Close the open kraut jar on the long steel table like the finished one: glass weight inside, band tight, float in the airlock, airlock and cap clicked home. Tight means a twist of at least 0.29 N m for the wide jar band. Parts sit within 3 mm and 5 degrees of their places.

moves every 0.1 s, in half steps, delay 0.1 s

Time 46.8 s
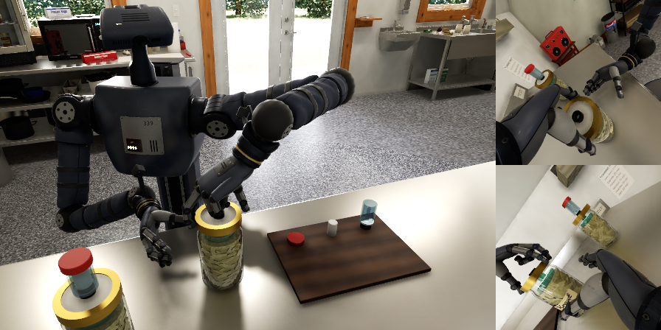C529 R462619389592500461461500408096t515488623i521606624m504606625r487607622l472604602e360656454 L484599380497600506590500543096t514512623i523403626m506397625r489457556l478458551e555554446

R529500488 L500498500500410500500i499509502e497460547
R534500486 L500500500500412500500
R537500485 L499500502500414500500
R537500485 L499500502500416500500
R534500486e525488475 L499498502500416500500
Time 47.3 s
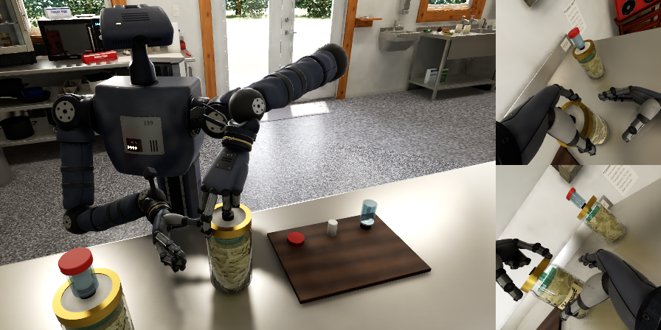C529 R471619385592500461461500408096t515488623i521606624m504606625r487607622l472604602e368655451 L484598380493600502529500596093t514512623i523410628m506397625r489457556l478458551e553541458

R532500487e516482463 L499500502500416500500e429416485
R530500487e514480463 L498500499500412500500e448456454
R529500488e512478462 L501500498500404500500m500501500e456478427
R526500490e509478465 L501500498499398502500i500495499e454490409
R520500492e509482473 L498500499499396502500i501488498m499504500e451502400
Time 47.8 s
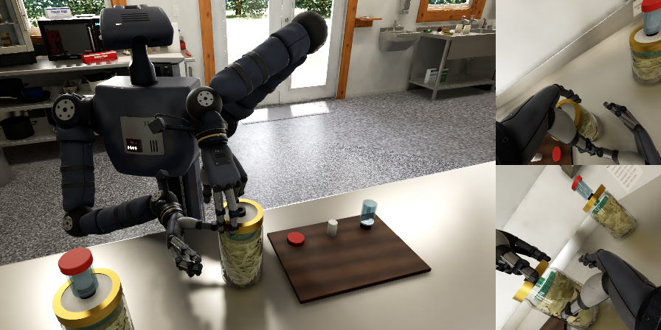C529 R479620381592500461461500408096t515488623i521606624m504606625r487607622l472604602e373651442 L484599380494600496448500585093t514512623i522413628m507395625r489457556l478458551e536522450

R513498494e505484478 L497500501500404500500i501488498e458514404
R507500498e502486482 L497500503500422500500i501491498e471524421
R505500497e500490487 L501500504500448500500i501496499m498505501e483524448
Rt501504502 L503500505502476501500m497506501
Rt500505502
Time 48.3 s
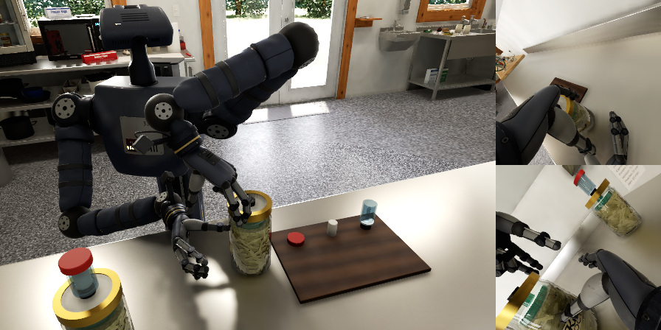C529 R482620380592500461461500408096t515485622i521606624m504606625r487607622l472604602e374647437 L483599379498600493405500532096t514512623i524399626m508397625r489457556l478458551e527526428

L501498503500498500500m497504501
hold
hold
Rt501502501 Lm498501500
hold
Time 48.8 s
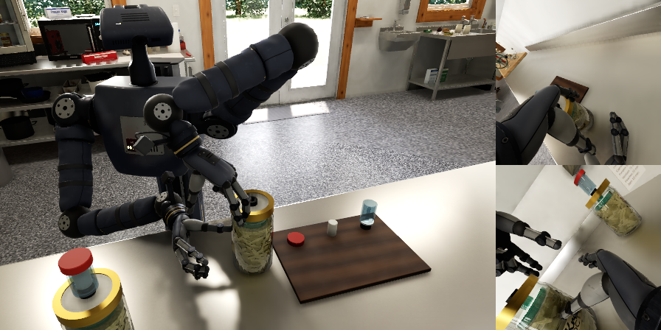C529 R482620380592500461461500408096t515488623i521606624m504606625r487607622l472604602e374646437 L483598379498600493405500531096t514512623i524398626m506400626r489457556l478458551e527526427

R499498504 Lm498500500
Lm498500500
Lm498499500
R502500501t500499500
Rt499498499 Lm499498500
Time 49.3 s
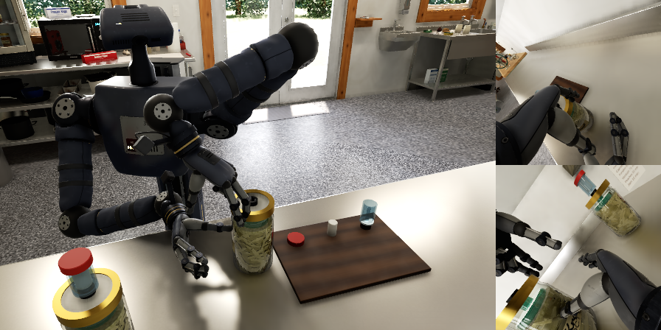C529 R482619380592500461461500408096t516490624i521606624m504606625r487607622l472604602e374647437 L483598379498600493405500531096t514512623i524398626m506400626r489457556l478458551e527526427

hold
hold
Lm499498499
hold
hold
hold
hold
Lm499498500
hold
hold
hold
Lm500499500
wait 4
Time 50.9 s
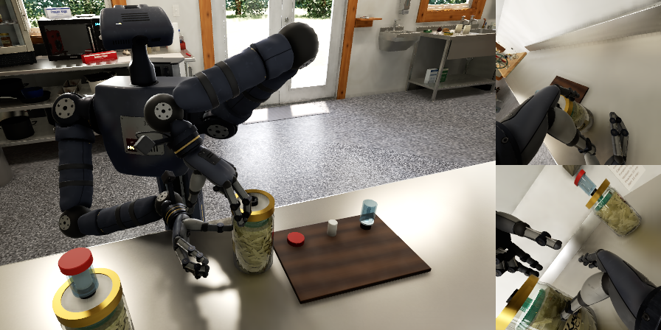C529 R482619380592500461461500408096t515488623i521606624m504606625r487607622l472604602e375647437 L483598379498600493405500531096t514512623i524398626m506398625r489457556l478458551e527526428

hold
hold
Lm499499500
hold
hold
hold
hold
hold
hold
Lm499500499
hold
hold
hold
Lm499499500
hold
hold
Lm499500501
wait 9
Lm499499499
hold
hold
hold
hold
hold
hold
Lm499500500
hold
hold
hold
R497498501500496500500e489494488 L498492499503500499500
R495498503500492500500e477486480 L497482497504500499500
R494500506500486500500 L496470494507500498500
R493500508500478500500e463492490 L497464497507500498500
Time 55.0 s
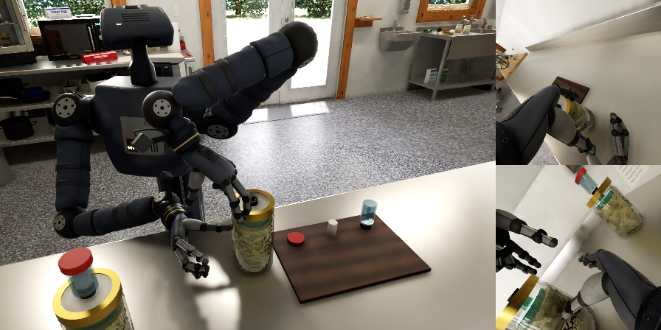C529 R482619381594500465465500406096t515488623i521606624m504606625r487607622l472604602e372645434 L483596379498600496405500531096t514512623i524398626m505398625r489457556l478458551e526526428

R497502510500472500500e459490489 L501470503505500497500i500498499m501496500r500501502l500500502
R501500511500468500500e462488488 L503482505505500497500i500497499r500502506l501502505
R505500510500468500500e468486488 Lt501500500i500497499r500502504l501503505
R508500509500468500500e471478478 Li500498500r500502506l501502505
R510500508500468500500 L500500500i500499500r500501505l500500503
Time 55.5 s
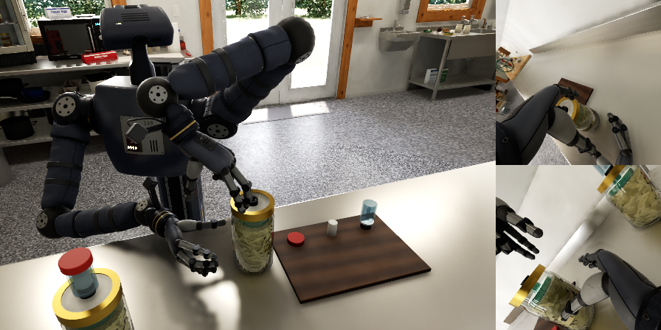C529 R482620385600500492492500400096t515488623i521606624m504606625r487607622l472604602e363642431 L483590379500600500405500531096t515512623i524396625m506394625r490459561l478460555e525524429

R513500506500470500500 Li500499500l500500503
R511500504499476502500e489474475
R508500501499482502500 Lr500500501
R506500500500488500500 Ll501500501
R503500499500492500500
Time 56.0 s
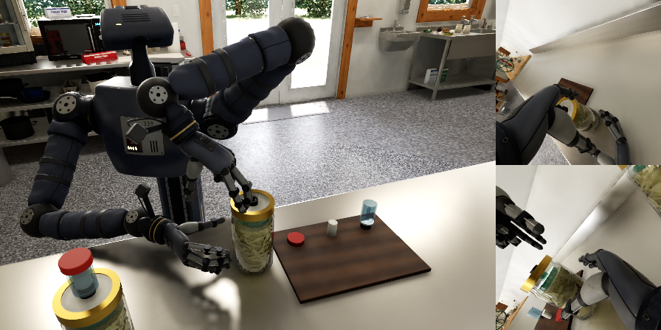C529 R485620386599500514514500401096t515488623i521606624m504606625r487607622l472604602e359635424 L483590379500600500405500531096t515512623i524394624m506394625r490460565l478461559e525524429

hold
hold
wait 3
L499502502
hold
hold
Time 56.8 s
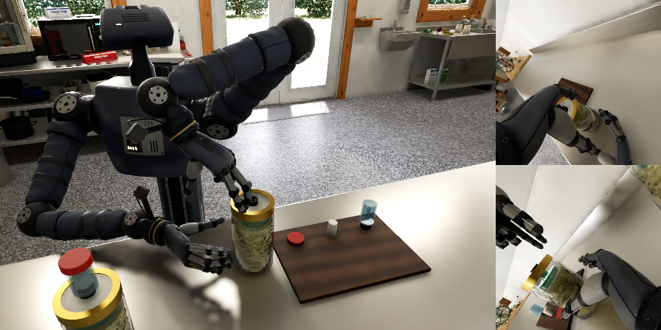C529 R485620386598500518518500402096t515488623i521606624m504606625r487607622l472604602e358633423 L483591379500600500405500531096t515512623i524394624m506394625r490460566l479461560e525524429

hold
R513500504
R527500507
R542500507
R550500508
R547500509
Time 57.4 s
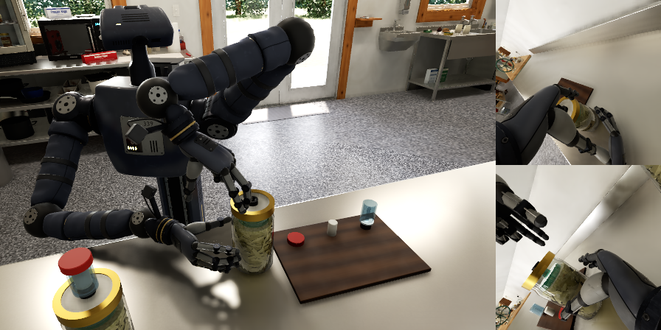C529 R491620388598500518518500402096t515488623i521606624m504606625r487607622l472604602e364634423 L483591379500600500405500531096t515512623i524394624m506394625r490460566l479461560e525524429

R537500508t500508502i500496501m500496500r500496500l500497502
R523500506t500509502m500495500r500495500
R514500502i500495501m500495500r500495500l500497502
Rt500500501i500494500m500495500r500495500l500496502
Rt501500501i500498501m500499500r500494500l500495502
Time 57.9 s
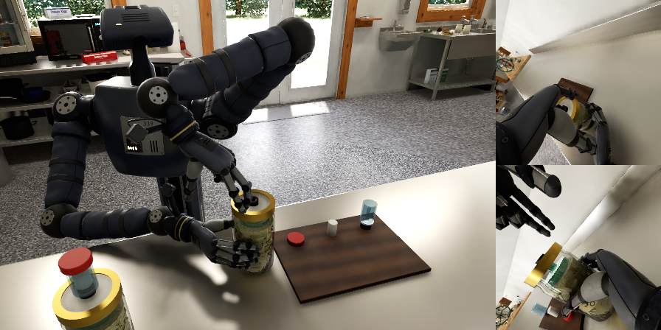C529 R500620389598500518518500402094t514493624i521602625m504602625r488602622l472601604e372635424 L483591380500600500405500531096t515512623i524394624m506394625r490460566l479461560e525524429

R502500501t501512503i500493502m500497500
Rt500526504i499488503m500495501r500498500
Rt500535502i499482502m500491500r500496501
Rt500532502m500492501r500495501
Ri500481502m500491500
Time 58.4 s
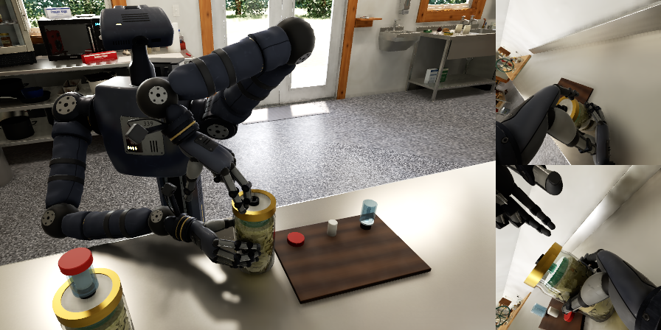C529 R500620389598500518518500402088t515497626i521600626m504600625r487599621l472596606e373635424 L483591380500600500405500531096t515512623i524394624m506394625r490460566l479461560e525524429

hold
Rt500530501
hold
R500498500
R500496500
R498494499500502500500
R494494498500504500500
R489494496501508498500e496504505
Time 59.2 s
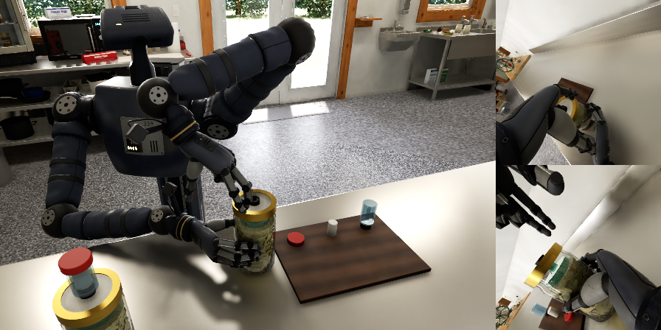C529 R500619389599501517517500401087t514497625i521599626m504600625r487599622l472596606e373635424 L483591379500600500405500531096t515512623i524394624m506394625r490460566l479461560e525524429

R483494494499514497500e494510511
R477494494498518499500e493514515
R473496493498520499500e494514513
R471496491498524499500e494512511
R471496491500526500500e495510509
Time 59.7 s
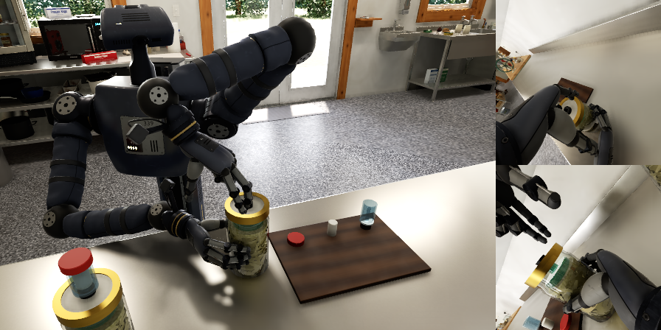C529 R496619387600500503503500400087t513497625i520599626m503600625r487599622l472596606e371638426 L484591379500600500405500531096t515512623i524394624m506394625r490460566l479461560e525524429

R470496490500526500500e496506505
R470496490498526499500e498508508
R470494490498526499500e501508509
R471494491498526499500e502500501
R475494492498522499500t503529502m501491501e503496497
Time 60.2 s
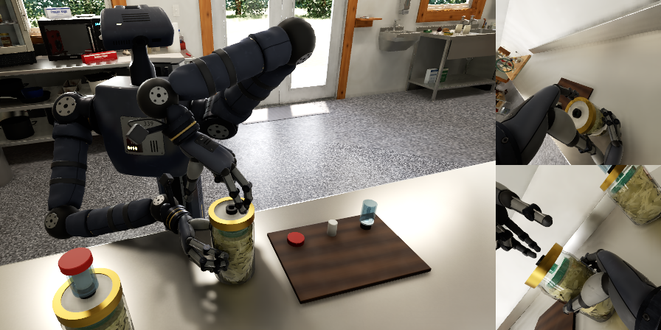C529 R488619383598501478478501402087t513497625i520599626m503600625r487599622l472596606e371640429 L484591379500600500405500531096t515512623i524394624m506394625r490460566l479461560e525524429

R481494494496518499500e506502502
R485494495498514499500
R490496499498510499500
R494498500498506499500
R497500501
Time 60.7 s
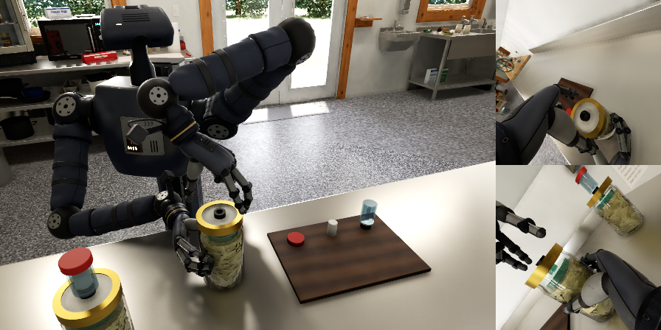C529 R482619380593500462462501407088t512496625i520599626m503600626r487599622l472596606e372641430 L484591379500600500405500531096t515512623i524394624m506394625r490460566l479461560e525524429

R499502502497500501500
hold
hold
hold
R499496502
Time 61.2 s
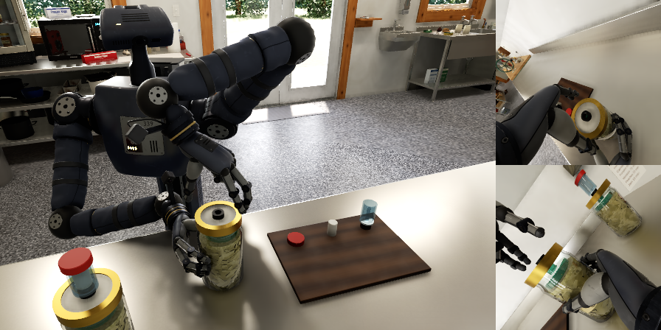C529 R482619380592500461461500408087t514497625i520599626m503600626r487599622l472596606e372642430 L483591379500600500405500531096t515512623i524394624m506394625r490460566l479461560e525524429

hold
hold
hold
R499500502t501517502i501489502m500495500r500497501
Rt500503500i500498500m500499500r500499500
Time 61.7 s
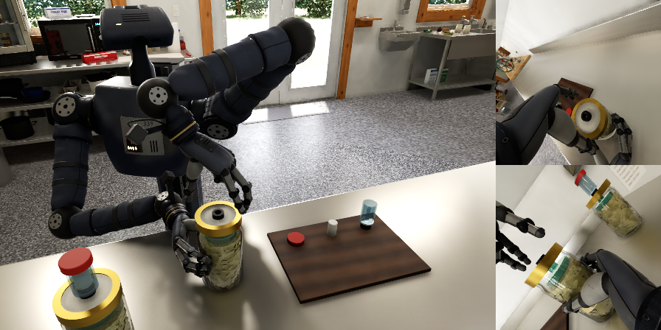C529 R482619380592500461461500408087t514497625i520599626m503600626r487599622l472596606e372642430 L483591379500600500405500531096t515512623i524394624m506394625r490460566l479461560e525524429

Rt500499500i500501500m500501500r500501500l500501500
R499498502500500500500t500498500i500502500m500502500r500503500l500502499
Rt500497499i500503499m500504500r500504500l501501500
Rl500502499
Ri500502499r500502500
